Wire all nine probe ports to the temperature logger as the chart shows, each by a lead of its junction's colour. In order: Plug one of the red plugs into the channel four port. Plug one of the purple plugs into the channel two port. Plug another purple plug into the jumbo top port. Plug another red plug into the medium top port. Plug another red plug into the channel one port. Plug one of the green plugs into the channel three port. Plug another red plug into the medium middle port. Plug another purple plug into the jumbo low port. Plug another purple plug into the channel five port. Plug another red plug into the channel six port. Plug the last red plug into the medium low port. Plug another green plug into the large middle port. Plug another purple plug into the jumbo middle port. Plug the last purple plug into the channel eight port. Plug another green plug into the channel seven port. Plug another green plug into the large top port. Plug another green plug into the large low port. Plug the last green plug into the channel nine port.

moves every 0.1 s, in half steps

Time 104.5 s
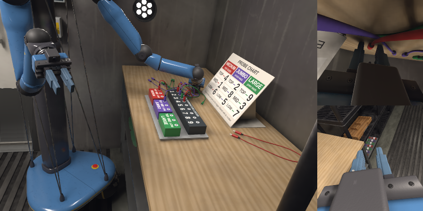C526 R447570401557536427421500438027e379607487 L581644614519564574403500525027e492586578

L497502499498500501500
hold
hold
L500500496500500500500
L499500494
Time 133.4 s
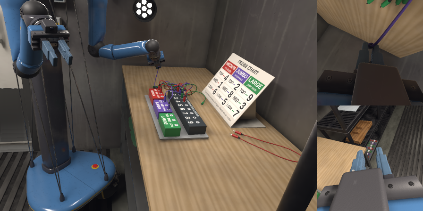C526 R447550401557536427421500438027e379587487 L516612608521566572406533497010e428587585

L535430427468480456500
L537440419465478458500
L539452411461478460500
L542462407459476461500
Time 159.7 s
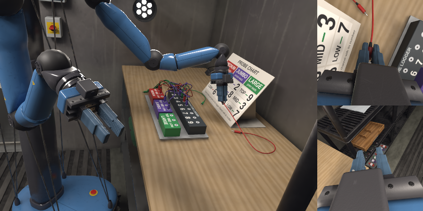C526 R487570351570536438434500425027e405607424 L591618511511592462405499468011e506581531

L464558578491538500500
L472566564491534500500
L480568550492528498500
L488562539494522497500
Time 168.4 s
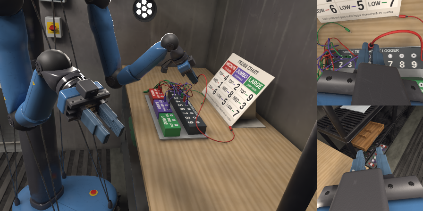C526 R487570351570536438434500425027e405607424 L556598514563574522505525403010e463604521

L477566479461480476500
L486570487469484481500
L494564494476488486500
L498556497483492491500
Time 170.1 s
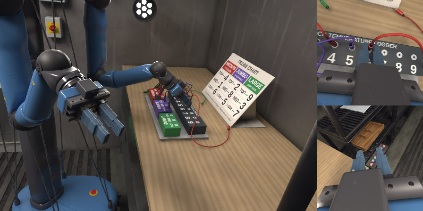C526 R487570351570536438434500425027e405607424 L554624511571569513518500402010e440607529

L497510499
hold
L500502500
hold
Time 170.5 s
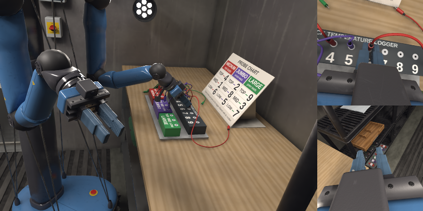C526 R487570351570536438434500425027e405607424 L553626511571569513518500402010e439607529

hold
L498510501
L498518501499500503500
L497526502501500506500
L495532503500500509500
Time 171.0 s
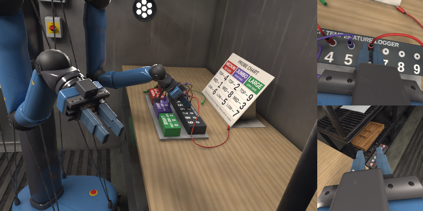C526 R487570351570536438434500425027e405607424 L553628511571569513518500402010e439607529

L495534503501500511500
L495528503
L495528503
L495526503
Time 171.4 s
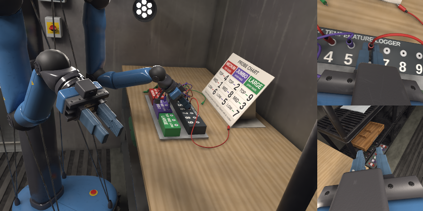C526 R486570351570536438434500425027e405607424 L553629511571569514518501402010e439607529

L498514501498500505500
L500504500498500501500
L500502500
hold
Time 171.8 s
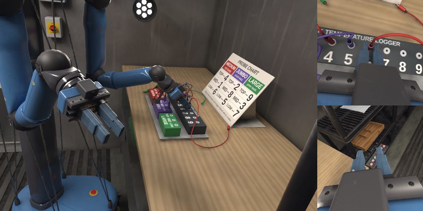C526 R487570352570536438434500425027e405607424 L553629511571569513518500402010e439607530

hold
L500502500500498500517
hold
hold
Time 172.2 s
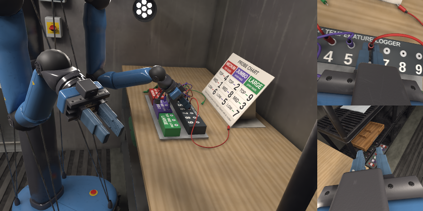C526 R487570351570536438434500425027e405607424 L553629511571569514519500402010e439607529

hold
L500500500
hold
L497496499
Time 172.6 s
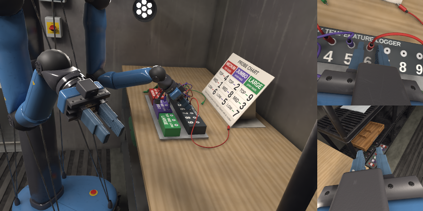C526 R487570351570536438434500425027e405607424 L553629511571569514519500402027e439607529

L485482497
L472468495
L476452495500502500500
L488440495502504503500
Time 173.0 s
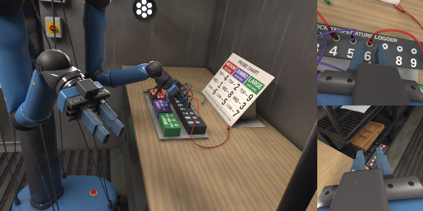C526 R487570351570536438434500425027e405607424 L549624510571569514519500402027e437607530

L502428492505512509500
L518422487508522514500
L541430479511530519500
L562446472510534522500
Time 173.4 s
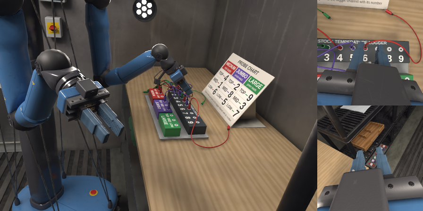C526 R487570352570536438434500425027e405607424 L553607507565575507502507400027e452607525

L577464466510540522500
L584480462510544522500
L586492461507548521500
L586502461504548519500
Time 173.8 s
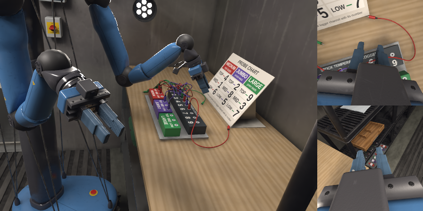C526 R487570351570536438434500425027e405607424 L571602498552585493468512406027e478599519

L582514463502548515500
L579524465498548513500
L571536467496544509500
L564546471494540506500
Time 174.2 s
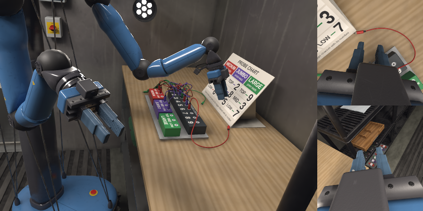C526 R487570351570536438434500425027e405607424 L586605491538590479439507421027e496589518

L554560474492538502500
L544568477491534500500
L534572483490528499500
L524572486492524498500
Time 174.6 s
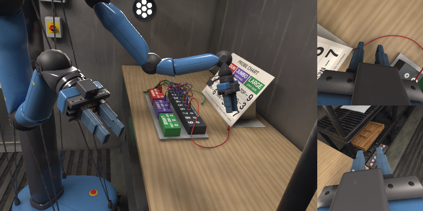C526 R487570351570536438434500425027e405607424 L599620485527589463418501443027e505581519

L514568492494518497500
L507558496494514497500
L503548498
L502536499499502498500
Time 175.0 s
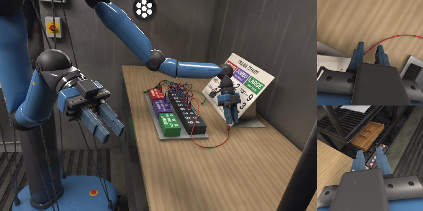C526 R487570351570536438434500425027e405607424 L601633484524587456412500452027e508578520

L499522498
L500508500500500500500
hold
hold
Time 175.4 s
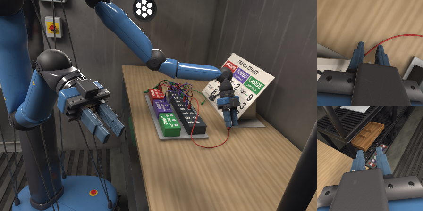C526 R487570351570536438434500425027e405607424 L601636484523587456412500453027e508578520

L497514495
L496530489500502500500
L498534488
L500530491
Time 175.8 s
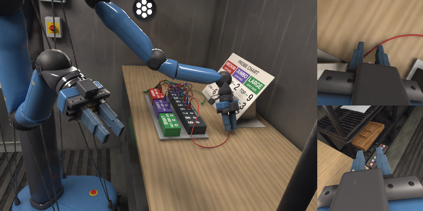C526 R487570352570536438434500425027e405607424 L601640482523587456411500454027e509577519

L500522496
L500512500
hold
L498502501
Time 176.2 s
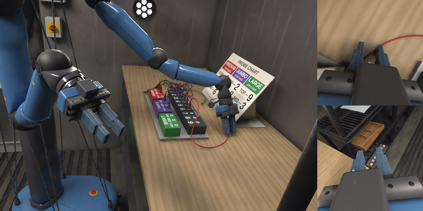C526 R487570351570536438434500425027e405607424 L601644481523587456411500454027e510576519

hold
L498500501500500500473
hold
hold
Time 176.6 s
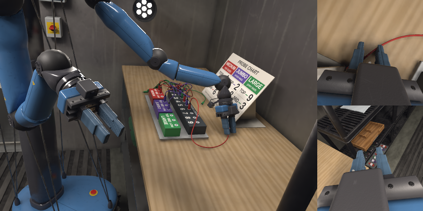C526 R487570351570536438434500425027e405607424 L601645481523587456411500454027e510576519

hold
hold
hold
hold
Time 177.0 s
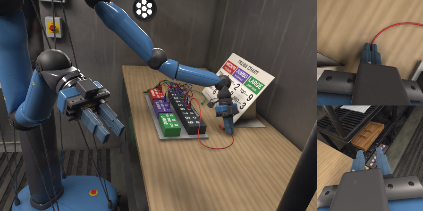C526 R487570352570536438434500425027e405607424 L600645482523587456411500454002e510576519

hold
hold
hold
L497486499500502500500
L494470501
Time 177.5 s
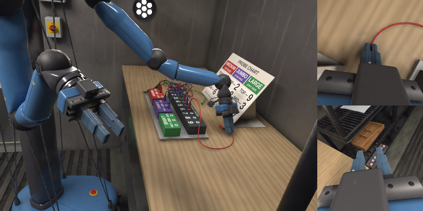C526 R487570351570536438434500425027e405607424 L600643482523587456411500454002e509577519

L490454506503506501500
L486442512503510501500
L483430526503514501500
L478426542502518503500
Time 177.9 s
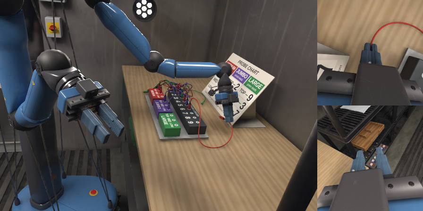C526 R487570351570536438434500425027e405607424 L597629486519588456408501462002e506580520

L470438565502524503500
L464458587501528502500
L461490598501528502500
L463520597498528501500
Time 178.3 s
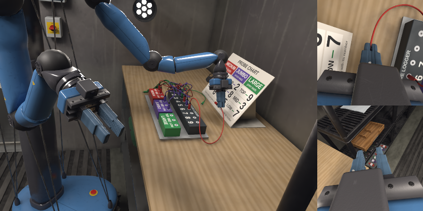C526 R487570351570536438434500425027e405607424 L589623505509588454402500481002e505582529

L467546581498528501500
L477562561498524501500
L485564543497518499500
L491558533497512499500
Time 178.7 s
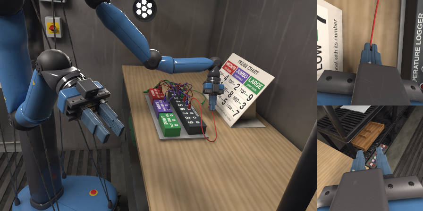C526 R487570352570536438434500425027e405607424 L584636517501587451400499498002e504582536

L494548526500508500500
L496536521500506500500
L498526517499504498500
L500518512499502498525
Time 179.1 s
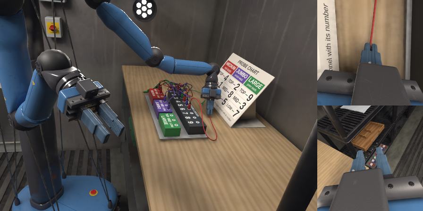C526 R487570352570536438434500425027e405607424 L584644522499586450400500502002e506579539

L500510504
hold
hold
L500500500
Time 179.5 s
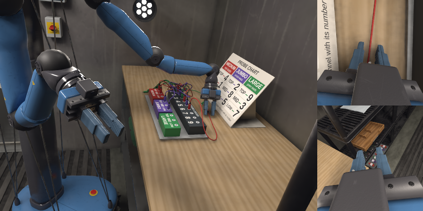C526 R487570351570536438434500425027e405607424 L584645522499587450400500502027e507579539

hold
L500498500504500500500
L500492500525502500500
L499482498546504497500
